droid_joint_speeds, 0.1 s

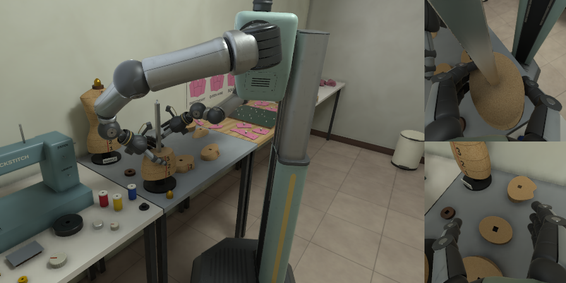R joints -4 34 -60 121 72 -50 92, 449 -206 130, 77 -16 -62, -16 -99 5, 126, tips 0 -73 145, 23 71 146, 0 72 146, -23 71 147. L joints 77 17 -114 70 -60 50 77, 406 21 143, -65 -46 -61, -45 88 -17, 91, tips 0 56 144, 23 -38 146, 0 -53 146, -23 -53 146. Torso joints 822. Base. Camera 167 1042 674, 2 -91 -41, -100 -5 5

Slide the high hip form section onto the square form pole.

[-0.31, -0.76, 0.43, -0.56, 0.14, 0.50, -0.22, 0.00, 0.000, 0.000, 0.000, 0.000, 0.000, 0.000, 0.000, 0.000, 0.000, 0.000, 0.000, 0.000, 0.00, 0.00, 0.00, 0.00, 0.00, 0.00, 0.01, 0.28, 0.000, 0.009, -0.002, 0.000, -0.017, 0.000, 0.000, 0.000, 0.000, 0.000, 0.000, 0.000, -0.002, 0.000, 0.000, 0.00]
